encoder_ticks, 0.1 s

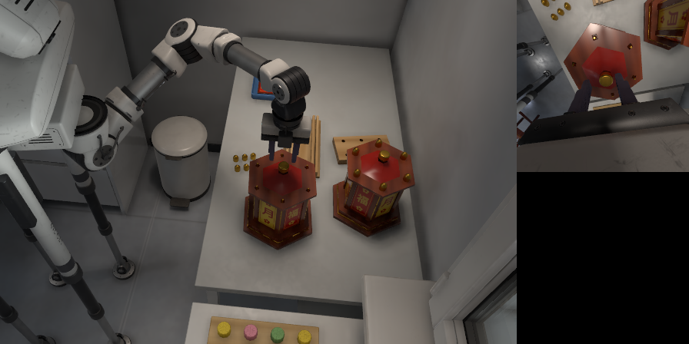R joints -45 114 76 96 64 100 44, 717 -71 258, 0 0 -100, 98 -18 0, 44. Torso joints 529. Base. Camera 564 -792 1102, 8 62 -78, 100 -9 3
1538,3343,2913,3140,2782,3185,2547,44,529,0,0,2048

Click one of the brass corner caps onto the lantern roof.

1491,3324,2884,3161,2790,3207,2663,30,529,0,0,2048
